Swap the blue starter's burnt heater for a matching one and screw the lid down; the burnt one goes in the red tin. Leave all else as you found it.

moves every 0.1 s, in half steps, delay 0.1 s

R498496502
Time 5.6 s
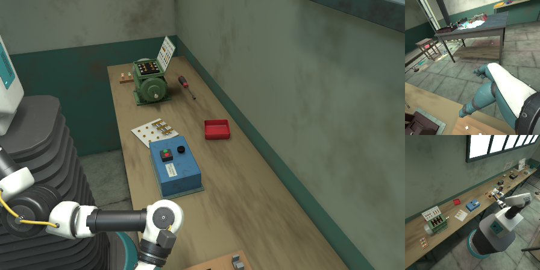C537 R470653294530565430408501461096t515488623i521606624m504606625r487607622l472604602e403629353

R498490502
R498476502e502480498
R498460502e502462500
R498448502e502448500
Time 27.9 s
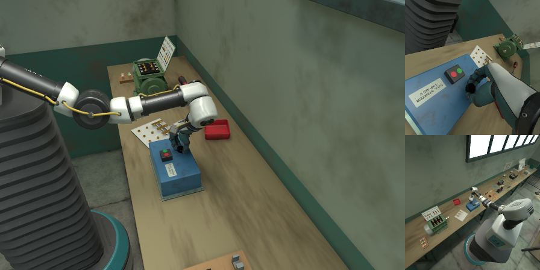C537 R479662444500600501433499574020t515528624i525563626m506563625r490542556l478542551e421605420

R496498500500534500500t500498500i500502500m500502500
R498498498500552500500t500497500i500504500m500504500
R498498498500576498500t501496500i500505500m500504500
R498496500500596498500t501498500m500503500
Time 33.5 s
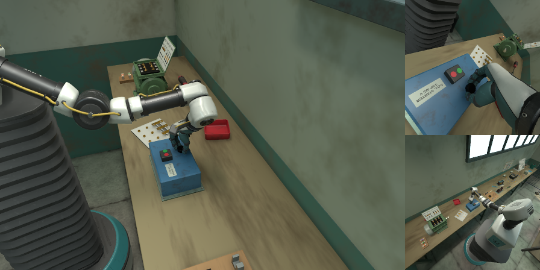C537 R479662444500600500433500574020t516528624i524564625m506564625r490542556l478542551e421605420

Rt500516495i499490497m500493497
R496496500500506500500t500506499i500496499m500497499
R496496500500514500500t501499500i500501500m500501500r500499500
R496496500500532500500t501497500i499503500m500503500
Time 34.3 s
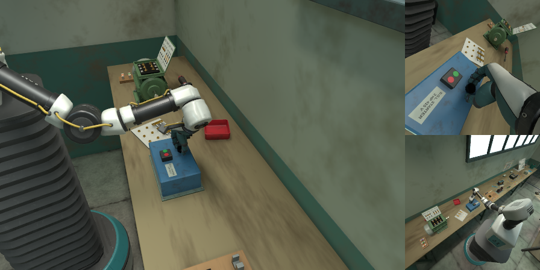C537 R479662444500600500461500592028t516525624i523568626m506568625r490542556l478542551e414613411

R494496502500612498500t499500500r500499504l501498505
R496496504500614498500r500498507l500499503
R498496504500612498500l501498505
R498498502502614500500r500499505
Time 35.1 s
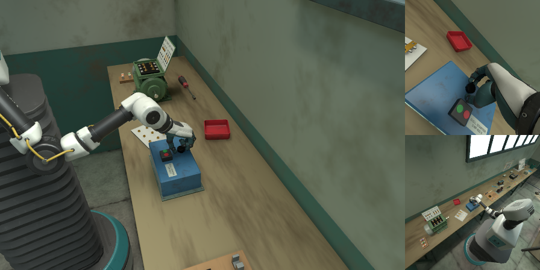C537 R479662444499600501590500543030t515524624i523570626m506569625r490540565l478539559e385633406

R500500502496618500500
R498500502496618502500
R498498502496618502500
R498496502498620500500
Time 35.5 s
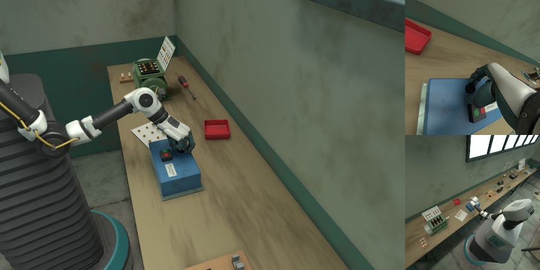C537 R479662444500600501594501466030t515524624i523570626m506569625r490540566l478539559e382634426

R498496502498620500500
R498496502498620502500
R498496502498618502500
R496494502498606502500
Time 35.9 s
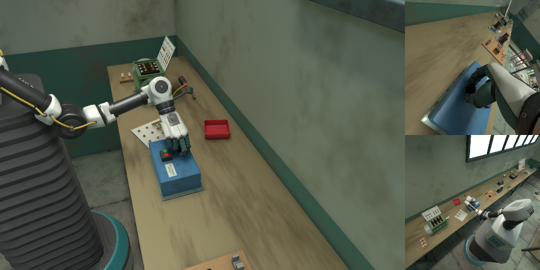C537 R479662444501600501539501408030t515524624i523570626m506569625r490540566l478539559e394624439

R496494500498586502500
R496494500498558502500
R496494500500528500500
hold
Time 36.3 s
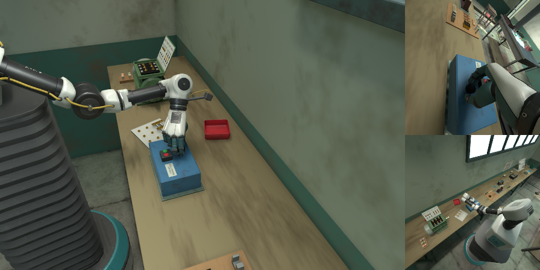C537 R479662444500600499480499402030t515524624i523570626m506569625r490540566l478539559e408611445

hold
hold
R498498502500492500500t500504500i500495500m500495500
R498498500500484500500i500494500
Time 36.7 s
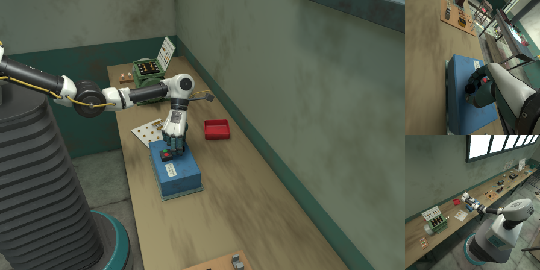C537 R479662444500600500476500403030t515524624i523570626m506569625r490540566l478539559e408610445

R498498500500468500500t500504500i500494500m500495500
R498496500500448500500t500499500i500494500m500495500
R498496502500422500500t500503499i500497499m500499499
R498498502500398498500t501512497i499494498m500495498r500501498l501500498
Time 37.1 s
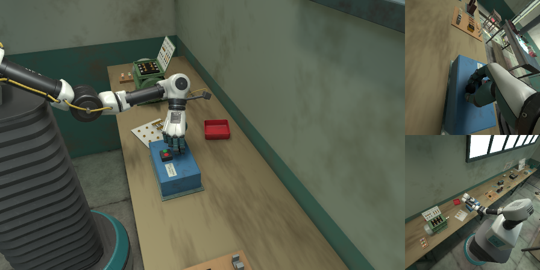C537 R479662444500600500497500400023t515526625i524565626m506564626r490540566l478539559e404615444

R496498502500386498500t501521494i499491497m500492496r500500497
R496496502500382500500t502522493i499490496m500491496r500500497l501500497
R498496500500380500500i498489496m500490496r500500497
R498496500500380500500i498488496r500500497l501500498
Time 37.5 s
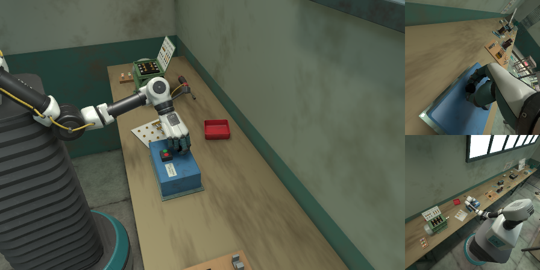C537 R479662444500600500564501423020t516528624i524564626m506564625r490540563l479539557e388629436

R498496500500380498500t501520494r500500497l501501498
R498496500500382498500r500500497l500500498
R498496500500382500500l500500498
R498496502500386500500r500501497l500500498
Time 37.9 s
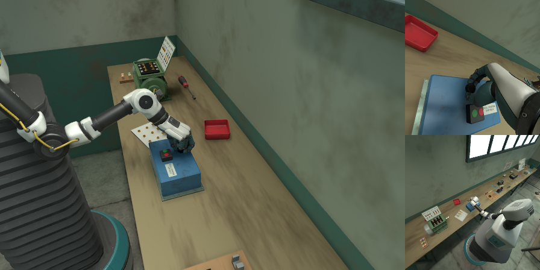C537 R479662444500600500600500495020t516528624i524564625m506564625r490540560l479540554e382634419

R498496502502386500500
R496496502502386502500
R496496500502386502500r500501499l500501499
R496496500500386502500
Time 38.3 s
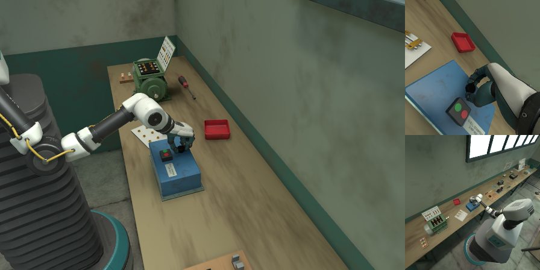C537 R479662444500600499574500567020t515528624i524564625m507564625r490541557l479540552e389631401

R496496500500388502500
R498494500500388502500r499501499l500501499
R498494500502388502500
R498492500502392502500
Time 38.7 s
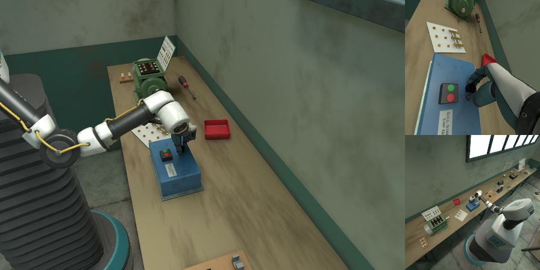C537 R479662444500600499506501600020t515528624i524564625m507564625r490542557l478541551e404621401

R496492500500402500500
R496490500500418500500
R496488500500442500500
hold
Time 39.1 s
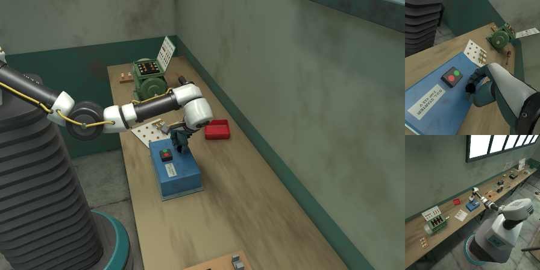C537 R479662444500600500443500582020t515528624i524564625m507564625r490542556l478542551e418609416

hold
R496490500500500498500
Rt503521494r500501500
R496496500
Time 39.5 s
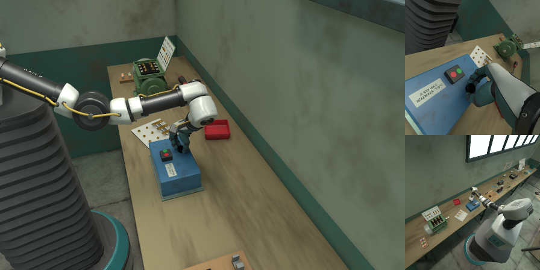C537 R479662444500600500433500574020t515528624i524564625m507564625r490542556l478542551e420605419

hold
hold
hold
hold
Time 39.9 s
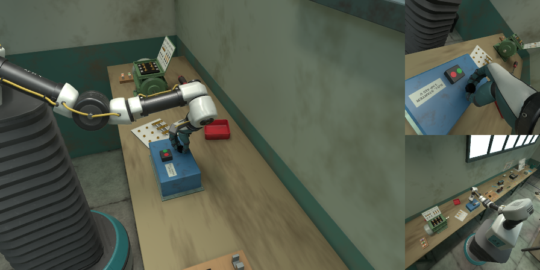C537 R479662444500600500433500574020t515529624i524564625m507564625r490543556l478542551e420605420

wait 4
R496492500500506500500t502511497i499494498m500494498
R496490500500516500500t500501500i500499500m500499500
R496490500500532500500t500498500i500502500m500502500
R496492500500550500500t500496500i500504500m500504500
R496494500500576500500i500504500
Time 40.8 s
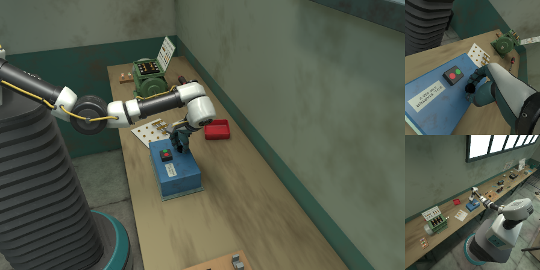C537 R479662444500600500441500581024t515527625i524565626m507566626r490543556l478542551e418608416

R496498500500596500500m500502500
R496498500500608500500m500502500r500500503l500499501
R498498502500612500500i499501500r500500504l501498505
R498498504502614500500r500498504l500499504
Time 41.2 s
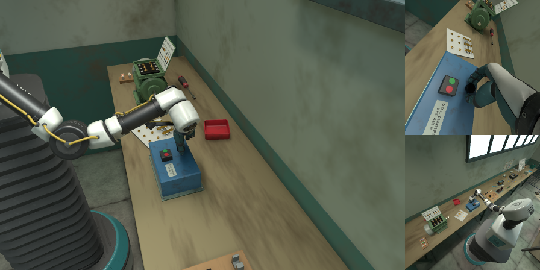C537 R479661444500600499497501600030t515524624i524569626m507569626r490543557l478542551e406620402

R496498504502614498500r500496505l501498504
R496500502500614498500r500497504l501498503
R498500502500614500500l501499503
R500500502500614500500r500500502
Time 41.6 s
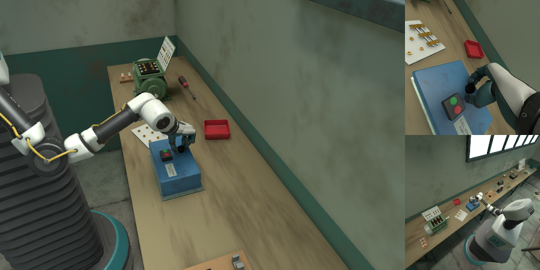C537 R479661444500600500568500573031t515524624i523570626m507570626r490539563l479539557e391629399

R498500502498614500500
R498500502496614500500r500501501l500500501
R498500502496616500500r500501501l500500501
R498500502498618502500
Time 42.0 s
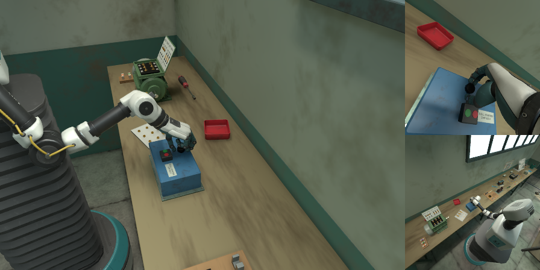C537 R479661444500600501600500503031t515524624i523570626m507570626r490540565l479539559e382635417

R498500502498620502500
R500498502498620502500
R498498504498620502500
R498498504498620502500
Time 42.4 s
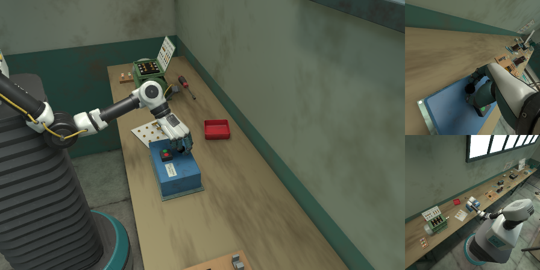C537 R479662444500600501564501423031t515524624i523570626m507570626r490540566l478539559e390627437

R496498502498618502500
R496496500498604502500
R496494500498584502500
R496494500498556500500
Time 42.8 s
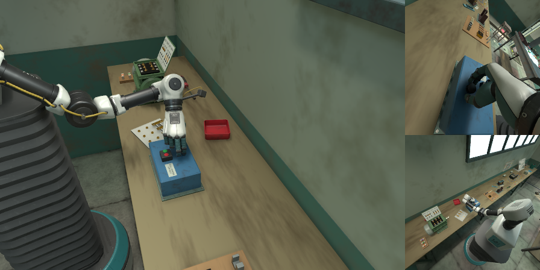C537 R479662445500600501501501400031t515524624i523570626m507570626r490540566l478539559e402617443

R496494500
R496496500500506500500
hold
hold
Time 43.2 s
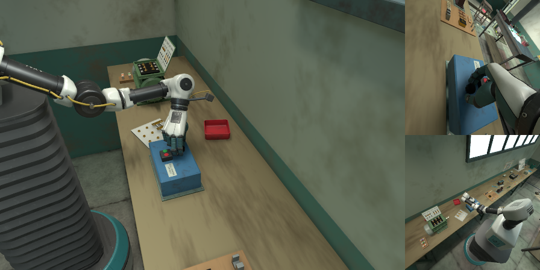C537 R479662444500600500476500403031t515524624i523570626m507570626r490540566l478539559e408611445

R498496502500494500500t500505500i500494500m500494500
R498496502500484500500
R498496502500466500500t500505500i500494500m500494500
R498496500500448500500t500501499i500498499m500498499
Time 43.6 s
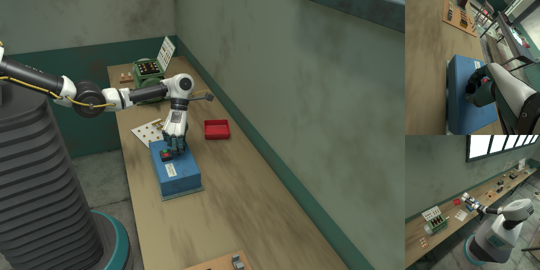C537 R479662444500600500481500402024t515526625i524566626m507566626r490540566l478539559e407611445

R498498500500422498500t500509498i500495499m499495498r500500499
R498498502500400498500t501517495i499492497m499492496r500500497l501501498
R496496502500386500500t502523493i498489497m499490496
R496496500500382500500r500500497l501501497
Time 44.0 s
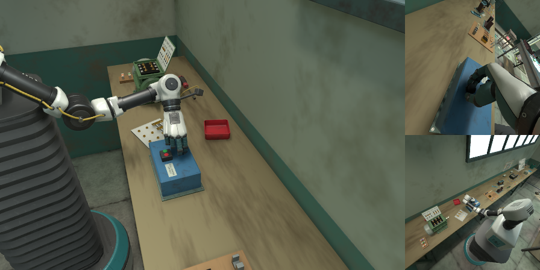C537 R479662444500600500530500405021t515528624i524564625m506564625r490540565l479539559e396622441

R496496500500380500500m500489496r500500497
R498496500500380498500i499489496l500500498
R498496500500380498500t500520493i499488496r500500497l500500498
R498496500500382500500
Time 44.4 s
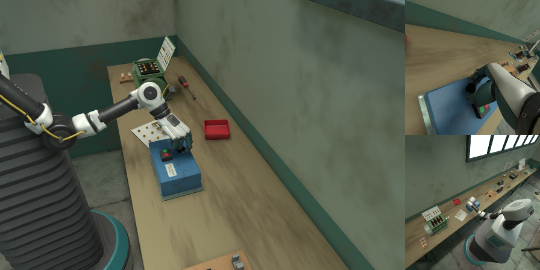C537 R479662444499600500590500456020t516529624i523564625m506564625r490540561l479540555e383633429

R498496500500384500500i498489497m500490496r500501497l500501498
R498496500502384500500
R498496500502386500500r500501498l500501498
R498496500502386502500
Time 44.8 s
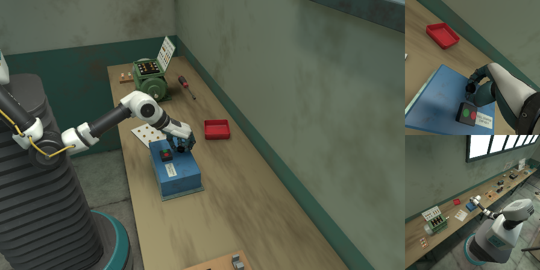C537 R479662444500600499594500534020t516529624i524564626m506564625r490541558l478541553e384634409

R498496500502386502500
R498496500502386502500t499521494r500501499l500501499
R498496500500386502500
R498494500500386502500
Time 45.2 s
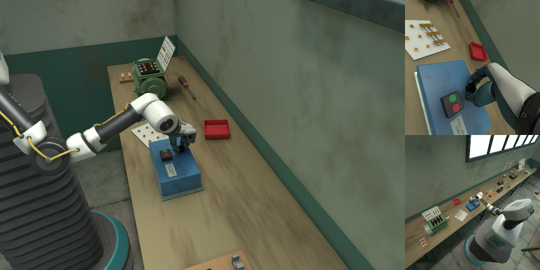C537 R479662444500600499543500590020t516529624i524564626m506564625r490542557l478541552e396626397

R498494500502388502500
R498492500502392502500
R498492500500400502500
R498490500500418502500
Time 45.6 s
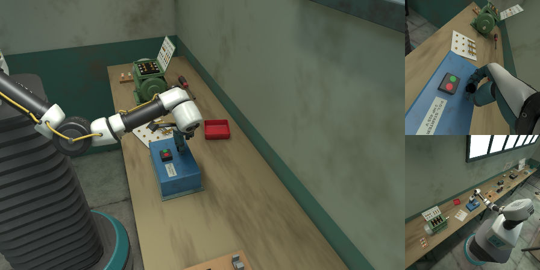C537 R479662444501600500469500595020t516529624i524564626m506564625r490542556l478542551e412615408

R498488502500442502500
hold
hold
R496490500
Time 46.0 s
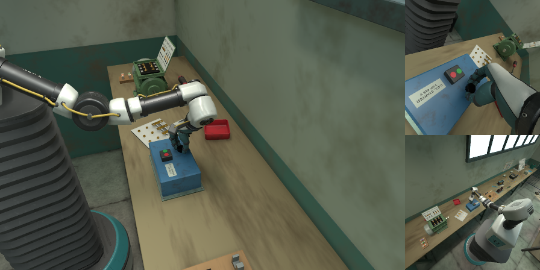C537 R479662444500600500433500574020t516529624i524564626m506564626r490542556l478542551e420605419

hold
hold
R496496502500500500500
hold
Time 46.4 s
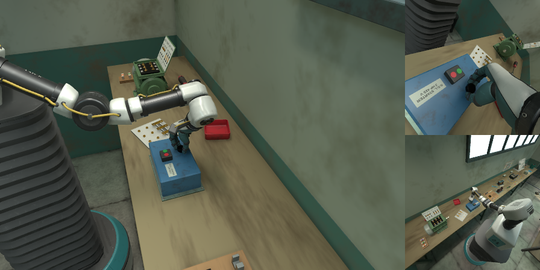C537 R479662444500600500433500574020t515529624i524564626m506564626r490542556l478542551e420605419

hold
hold
R496492502500506500500t499519494i498490497m500491496r499501499
R498490502500514500500t499508498i499495499m500496499
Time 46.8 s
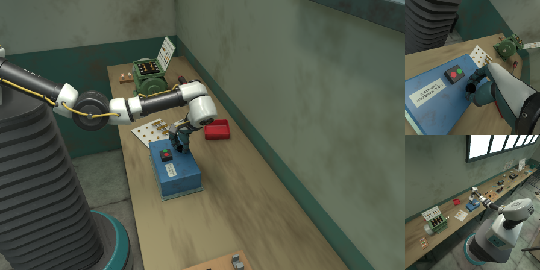C537 R479662444500600500433500574020t515529625i524564626m506564626r490542556l478542551e420605419

R498490502500532500500t500499500i500501500m500501500r500499500
R498492500500550500500t501498500i500503500m500502500r501499501
R498492500500576500500t500496500i500504500m500504500
R496496500500598500500t500496500i500505500m500504500r500500503l500499501
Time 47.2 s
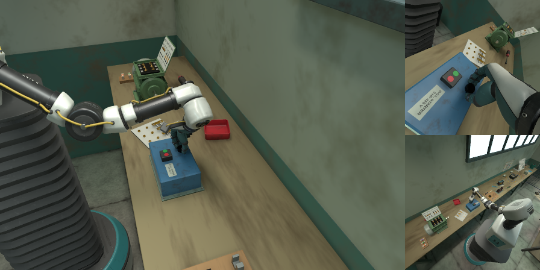C537 R479661445500600500454500589025t515526625i524567626m507566626r490542556l478542551e417610414

R494498500500610500500t500498500i500503500r500499503l501498505
R494500500500614500500m500501499r500499507l500499503
R496498502500612500500l501499505
R498500502500612500500l500499504
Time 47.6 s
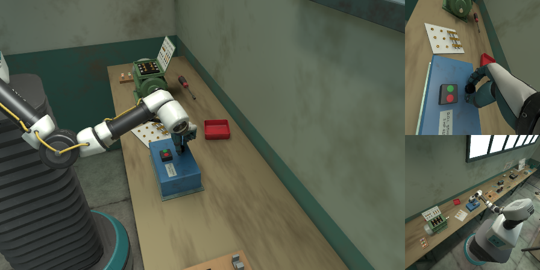C537 R479661444500600499527501596031t515523625i524570626m507570625r491540562l478540555e402622399

R498500502500612498500r499500502
R498500502500612498500i500499499r499500502
R498500502500612500500l501500501
R498500500498616500500r500500501
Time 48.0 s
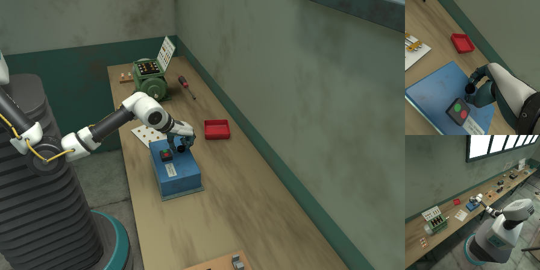C537 R479661445500600501586500551031t515524625i524569625m507570625r490540565l478539559e388631402

R498500500498618500500
R498500502496618500500
R498502502496618502500
R498500502498620502500
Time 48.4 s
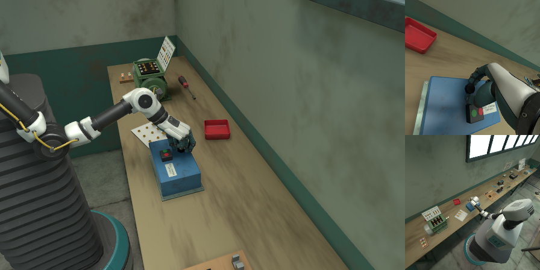C537 R479661444500600501596500473031t515524625i524569625m507570625r490540566l479539559e382634422

R498500502498620502500
R498498502498618502500
R498498502496618502500
R496496502498616502500
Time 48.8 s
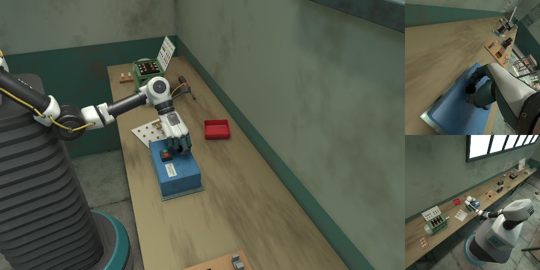C537 R479662444501600501546501411031t515524625i524569625m507570625r490540566l479539559e390627437

R496496500498604502500
R496494498498584500500
R496494498498554500500
R496496500500524500500
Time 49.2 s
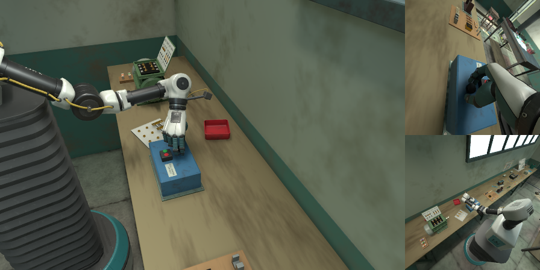C537 R479662444500600499482500402031t515524625i524569625m507570625r490540566l479539559e406613445

hold
R496496502
R498494502500500500500
R498496502
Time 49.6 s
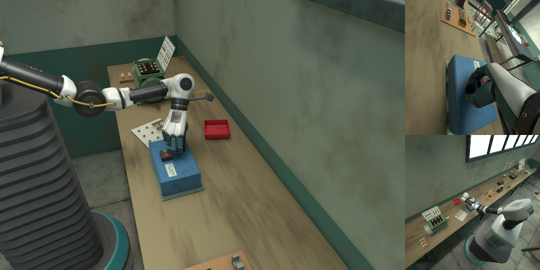C537 R479662444500600500477500403031t515524625i524569625m507570625r490540566l479539559e408610445

hold
Rt500506499i500496500m500495500
R496496500500494500500
R496496500500484500500t500505500i500496500m500495500
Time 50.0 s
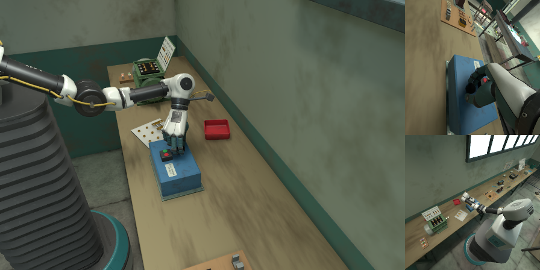C537 R479662444500600500477500403026t515526624i524567625m507567625r490540566l479539559e408610445

R496496500500468500500t500499500i500496500m500495500
R496498500500448500500i500496500m499500500
R498498502502422500500t500505499i499499500m500498499
R498498502502398500500t500514497i499497499m500495498r500500498l500500499
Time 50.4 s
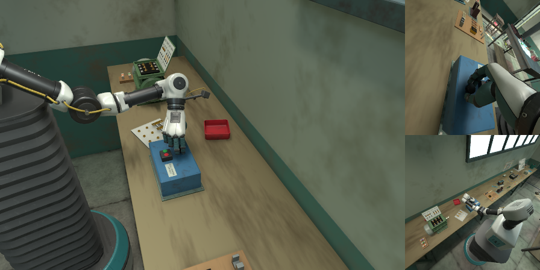C537 R479662444500600500503500400024t516525624i524564625m506565626r490540566l479539559e404615444

R496498502500386498500t501521494i499493498m500491497r500500497l500500497
R496498500500382498500t501522493i499490497m499490496
R498498500500382498500m499489496r500500497l501500498
R498498500500382500500i498490497r500500497l501501498
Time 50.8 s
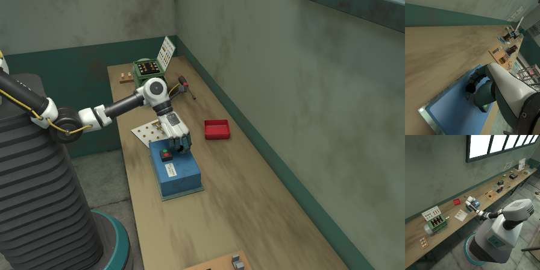C537 R479662445500600500572501431020t516529624i524564625m506564625r490540563l479539556e388629436

R498498500500380498500l501501498
R498498500500382498500r500500497l500500498
R498498500500382500500t500521493l500500498
R498498500500384500500
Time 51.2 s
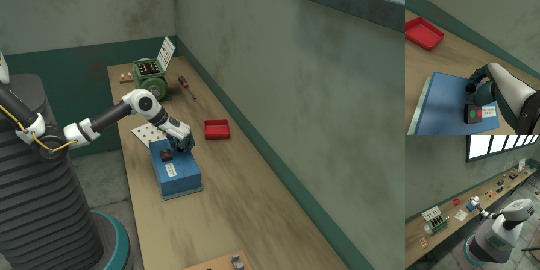C537 R479662444500600500600500505020t516529624i523564625m506564625r490540560l479540554e382634420

R498498500502386500500r500501498l500501498
R498498500502386502500
R498498500502388502500
R498498500502388502500t500521494r500501499l500501499
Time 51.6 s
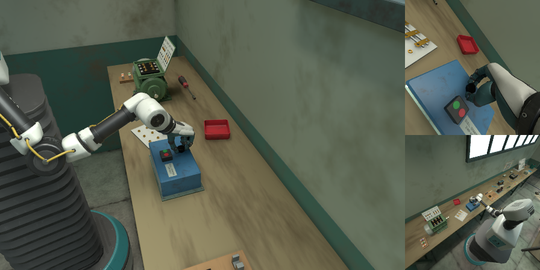C537 R479662444500600499567500574020t516529624i523564625m506564625r490541558l478541552e389630401

R498496500502386502500
R500496502500382502500
R500494502500382502500r499501499
R500494502500384502500
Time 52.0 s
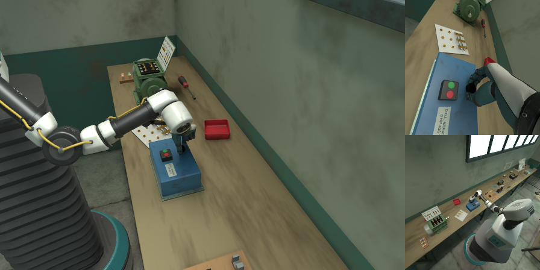C537 R479662444501600499494501600020t515529624i523564625m506564625r490542557l478542551e404621400

R498492502502402502500
R498490502500420502500
R496490502500450502500
R496490502500476500500
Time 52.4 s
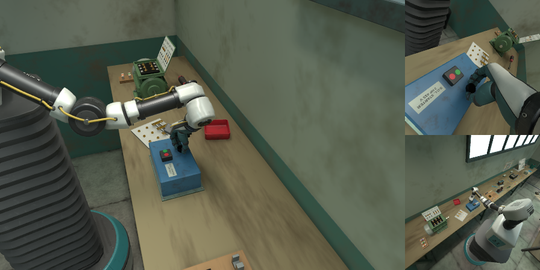C537 R479661444500600500437500577020t516529625i523564625m506564626r490542556l478542551e418608416

R496492500500494500500
R496494500
hold
R496494502
R496488502500504500500
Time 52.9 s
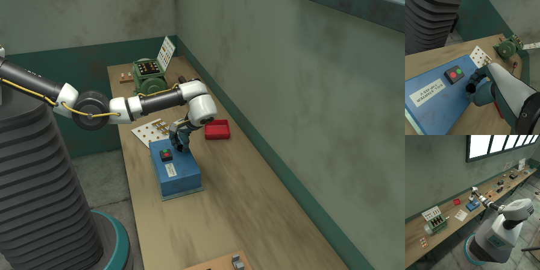C537 R479661444500600500432500574020t515529625i523564625m506564626r490542556l478542551e420605419

R498480498500508500500
R501472484500516500500
R504472470500524500500
R511480446500532500500
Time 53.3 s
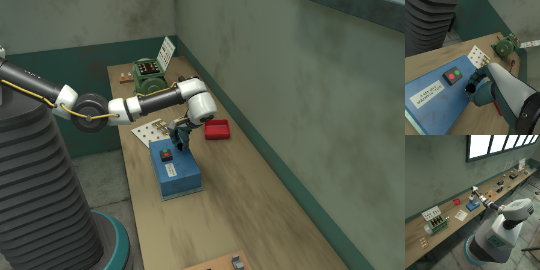C537 R479658444500600500437500577020t515529624i523564625m506564626r490542556l478542551e420606417

R516490429500536500500t500520493
R520494417500538500500
R520496417500540500500
R520496419500540500500m500488495
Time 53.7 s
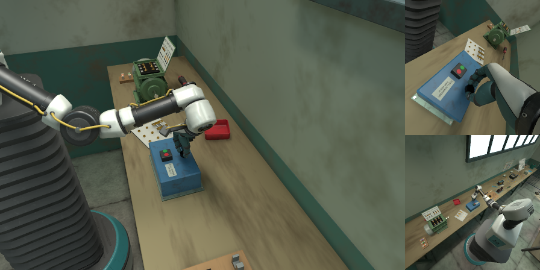C537 R483656431500600500456500590018t515530624i523563625m505564626r490542556l478542551e418608403

R518496419500538500500
R518496419500538498500
R518498419500538498500
R516506427500538500500
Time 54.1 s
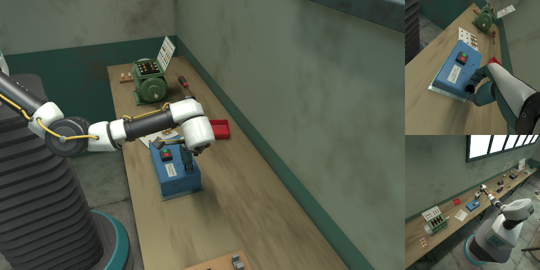C537 R487656414500600500482500598018t515530624i523562625m505564626r490542556l478542551e416606389

R513522439500538500500
R508550458500538500500
R503576474500538500500
R501584490500534498500
